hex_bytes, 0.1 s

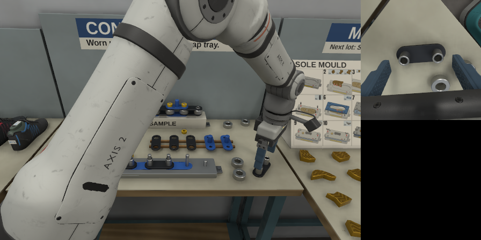R 253 407 507, 0 100 0, -64 0 -77, 89. Camera 457, 1 50 87, 100 -2 0

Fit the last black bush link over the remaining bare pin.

7FF7F1841800800800317
